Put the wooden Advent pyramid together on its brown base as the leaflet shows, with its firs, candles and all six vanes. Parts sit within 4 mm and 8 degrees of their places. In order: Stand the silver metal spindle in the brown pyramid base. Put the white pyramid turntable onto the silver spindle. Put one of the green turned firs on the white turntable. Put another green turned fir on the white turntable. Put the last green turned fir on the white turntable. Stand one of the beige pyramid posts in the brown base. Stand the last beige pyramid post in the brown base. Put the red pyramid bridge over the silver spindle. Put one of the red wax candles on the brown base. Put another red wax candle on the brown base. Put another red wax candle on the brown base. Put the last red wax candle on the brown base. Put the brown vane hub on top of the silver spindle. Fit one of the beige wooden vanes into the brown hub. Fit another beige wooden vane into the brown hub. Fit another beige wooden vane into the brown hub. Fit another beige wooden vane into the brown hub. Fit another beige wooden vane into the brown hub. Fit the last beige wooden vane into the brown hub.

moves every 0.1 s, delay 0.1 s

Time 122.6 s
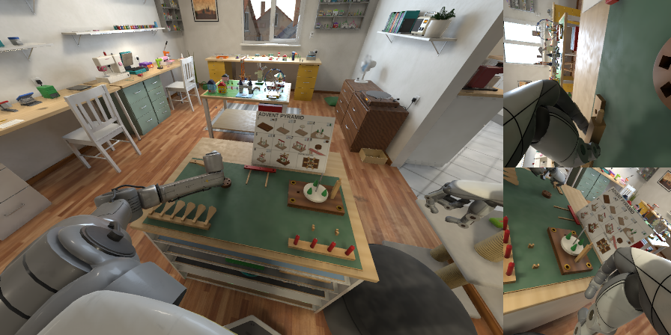C541 R628601312500600500450500586006t517535623i518567624m507547580r489544571e647534206 L439648424437571531459503409004t516465634i517437636m507452570r489455561e397605325

L529478488497498492500t500492498m500499499r500499500
L536477485496498488500t501490497i502510497
L539477484495498485500t501489496i502511496m500499499r500499499e514502508
L540480484494498483500t501487496i502513496m500500499e516503508
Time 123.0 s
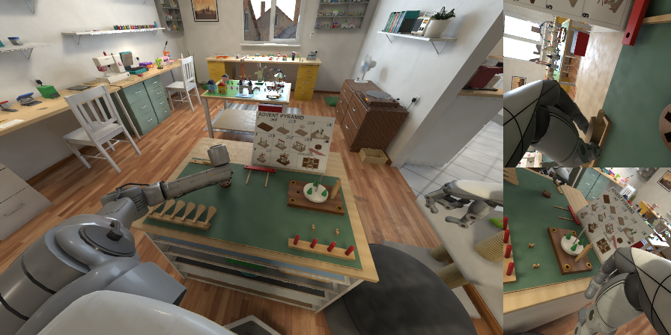C541 R628601312500600500450500586006t517535623i518567624m507547580r489544571e646534206 L452640419447580526461504408004t516465634i517437636m507451569r489454561e400606327

L540482484494497482500t501485496i502515495e518506507
L540483484494497482500t501485496
L540484484494497482500t501485496
L541485483494498482500t501489497i502511496
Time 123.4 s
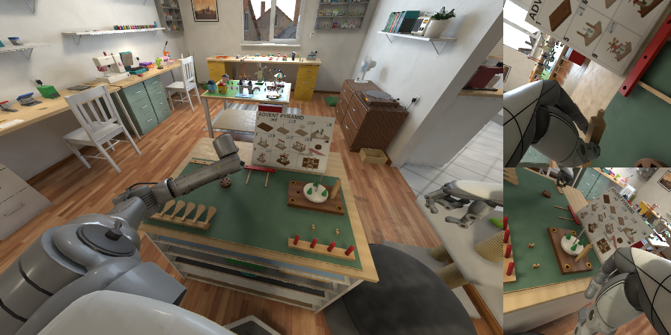C541 R628601312500600500450500586006t517535623i518567624m507547580r489544571e646534206 L470633412469593517466506406004t516464634i517438636m507452568r489454560e406608329

L541486483494498483500t500492498i501508498
L540488483494498483500t500492498
L540489483494497482500t500492497i501508497
L540489483494497482500t500492498r500500501
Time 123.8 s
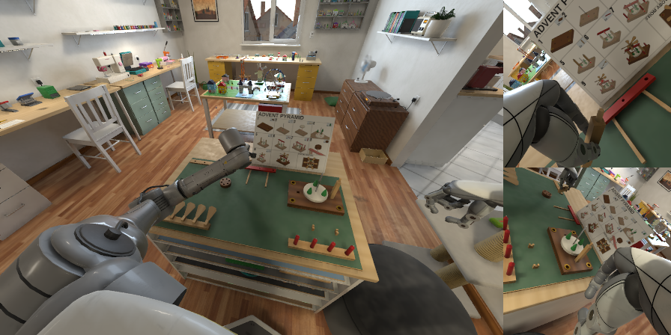C541 R628601312500600500450500586006t517535623i518567624m507547580r489544571e646534206 L489629404493599508471505405004t516465634i517437636m507452568r489454560e416613330

L540490483494498482500t500492498e525511499
L541491483494498482500t500491498m500500501e525512498
L541493483494498483500t500491498e527514495
L541494483494497482500t500491498e528515492
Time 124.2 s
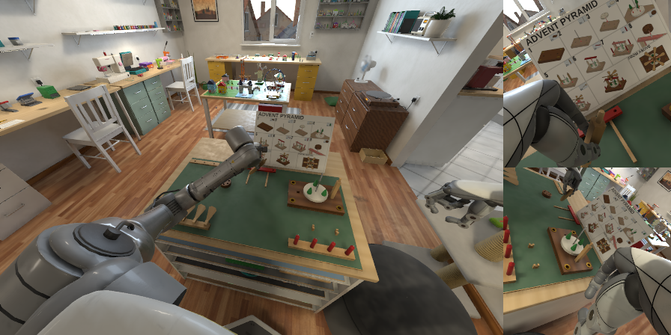C541 R628601312500600500450500586006t517535623i518567624m507547580r489544571e646534206 L508624396519598499475503403004t516465634i517437635m507452569r489454561e426618329

L541494483494497482500t500492498
L541496482495498482500t500490497i502510497
L541498483495498482500t500491497i501509497m500500499
L541500483494497482500t500489497i502510497r500500499
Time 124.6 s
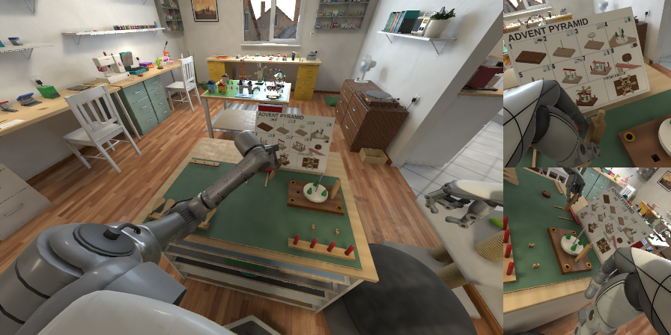C541 R627601312500600500450500586006t517535623i518567624m507547580r489544571e646534206 L527623389544589491479501402004t516465634i517437636m507452569r489454561e437625324

L541503483494497482500t500492497i501509497
L540508482496498485500t500490497i502511497
L539513483497499488500t500488496i502512496
L528514488498499493500t500486496i502514495
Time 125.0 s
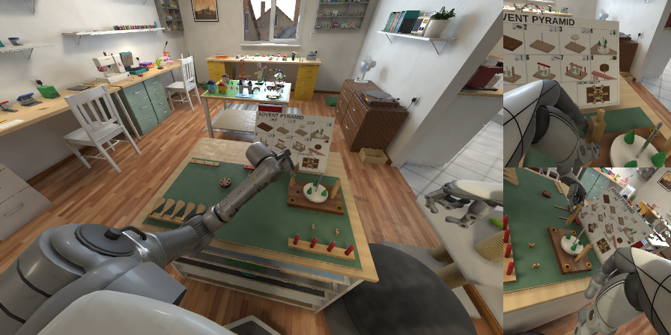C541 R627601312500600500450500586006t517535623i518567624m507547580r489544571e646534206 L545624381564576486483497402004t516465634i517437636m507452568r489454560e449632316

L512514494t500484495i502515494
L502510498t501484495
L498505499500500499500t500489497i502510497
Lt500492498i501507498
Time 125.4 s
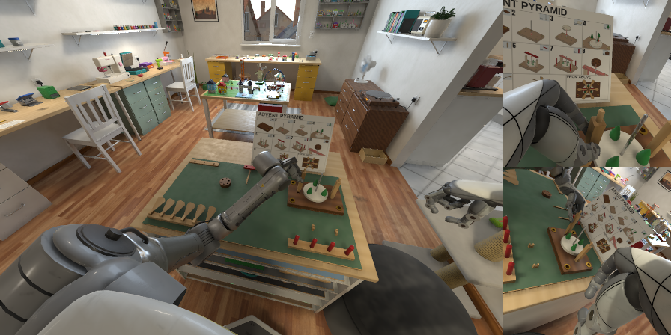C541 R627601312500600500450500586006t517535623i518567624m507547580r489544571e646534206 L551630379567573486483496401004t516465634i517438635m507452568r489454560e454636310

L499500500t500492498
Lt500492498i501508497
Lt500492498r500500501
Lt500492498m500500501
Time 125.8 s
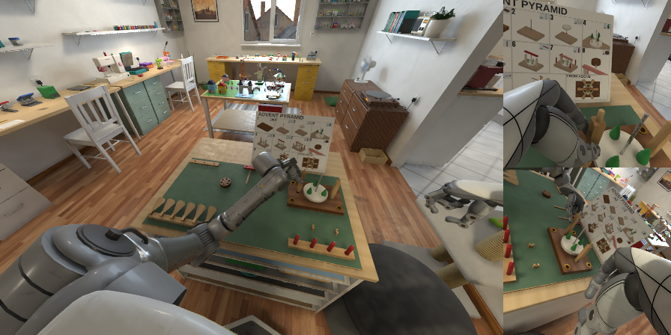C541 R627601312500600500450500586006t517535623i518567624m507547580r489544571e646534206 L551630379567573486483496402004t516465634i517437635m507452568r489454560e454636310

Lt500491498
Lt500491498i501508498
L497499500t500491498
Lt500492498
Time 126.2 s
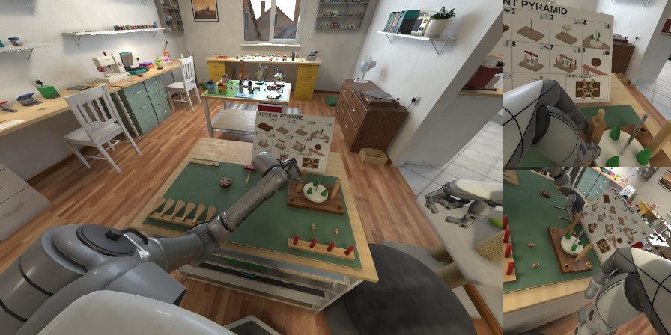C541 R627601312500600500450500586006t517535623i518567624m507547580r489544571e646534206 L551630379567573486483496402004t516464634i517437636m507452569r489454561e454636310

Lt500492498
Lt500492498
Lt500492498
L498500500501500499500t500492498
L498503500502500498500t500492498
L498504499502500498500t499492498
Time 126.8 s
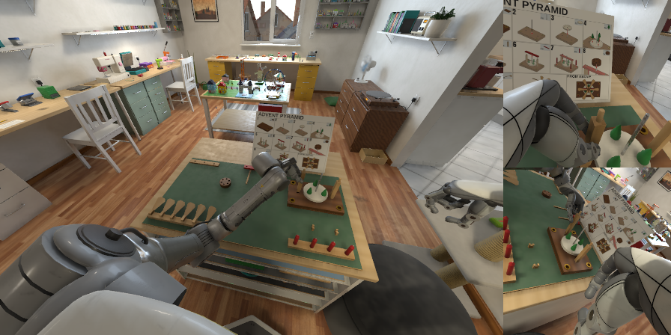C541 R627601312500600500450500586006t517535623i518567624m507547580r489544571e646534206 L551630379567573486483497401004t516465634i517437636m507452569r489454561e453636310

L498504499t499492497
L499502500501500499500t499492497
L499502500t499492498
L499503499t499492498
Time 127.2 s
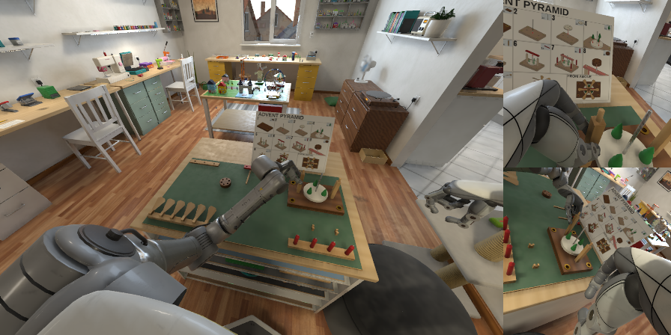C541 R627601312500600500450500586006t517535623i518567624m507547580r489544571e646534206 L551632380569571488483499401004t516465634i517437636m507452569r489454561e453637308

L499503499t499492498
Lt499492498
Lt499492498
Lt499492498
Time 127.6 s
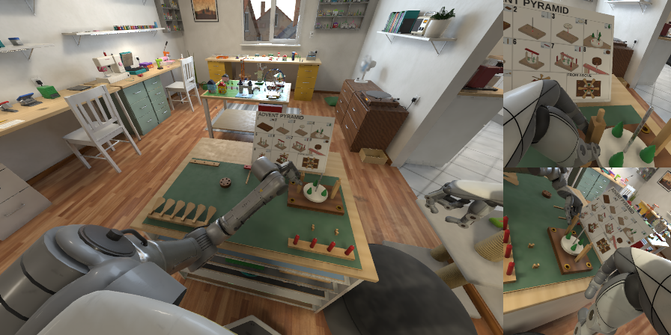C541 R627601312500600500450500586006t517535623i518567624m507547580r489544571e646534206 L551633379569571488483499401004t516465634i517437636m507452569r489454561e452638307

Lt499492498
Lt499492498
L499500500t499492498
L499503500t499492498
L499506500t499492498
L498507500t499492498
L498506499t499492498
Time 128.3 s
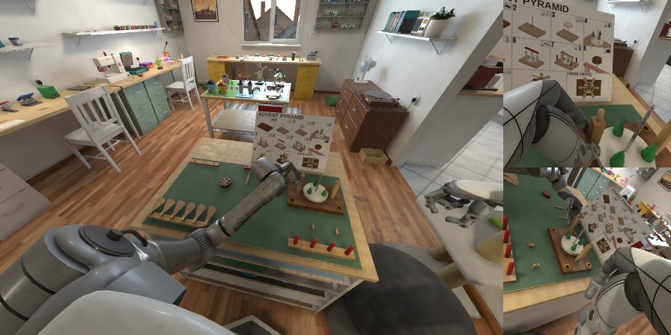C541 R627601312500600500450500586006t517535623i518567624m507547580r489544571e646534206 L551635380569571488483499401004t516465634i517437636m507452569r489454561e452638306

Lt499492498
Lt499492498
Lt499492498
Lt499492498
Lt499495498i501506498
Lt500499500i500501500
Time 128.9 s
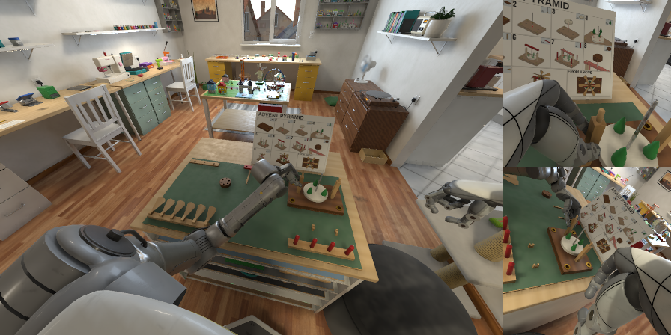C541 R627601312500600500450500586006t517535623i518567624m507547580r489544571e646534206 L551636379569571488483499401005t516465634i517437636m507452569r489454561e452638306

Lt500501500i500499500
hold
Lt500501500i500499500
Lt500501500i500499500
Lt499504500i499496500
L499499500t499506500i499492500m500500502r500501504
Lt499504500i499494500m500503505r500502507
Lt500501500m500503505r500502507
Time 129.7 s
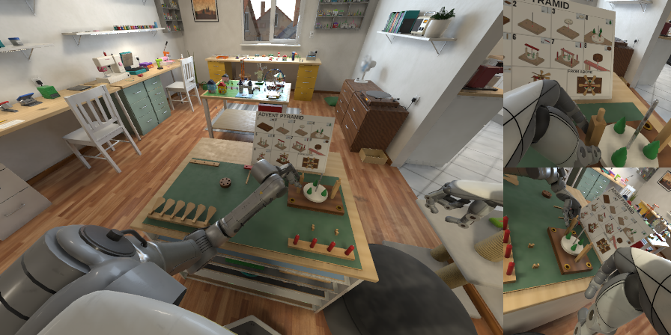C541 R627601312500600500450500586006t517535623i518567624m507547580r489544571e646534206 L551637380569571488483499401012t515470635i516432636m507452569r489454562e452638306

Lm500500503r500501505
Lm500500502r500501503
Lm500500502
Lm500500502r500500501
Lm500500502r500500501
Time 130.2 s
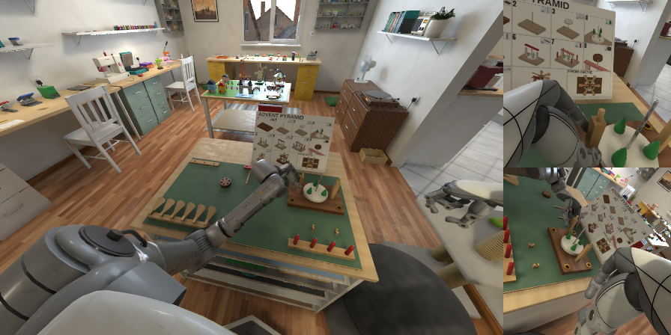C541 R627601312500600500450500586006t517535623i518567624m507547580r489544571e646534206 L551636380569571488483499401014t515471634i516428636m507454576r489457571e452638306

Lm500500502
Lm500500502
Lm499500502
L497498500m499499502
L493493500
L487488503500500502500m500499502
L477482509501500507500e487488521
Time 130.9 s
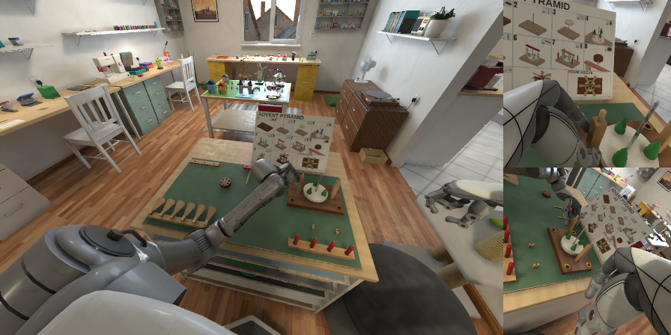C541 R627601312500600500450500586006t517535623i518567624m507547580r489544571e646534206 L550635380569571488483499401014t515471634i516428636m506454579r489457571e451638306

L470479517502500513500
L469482523504500521500
L472489527505500527500i500499500
L474495530506500530500t499503500i500496500
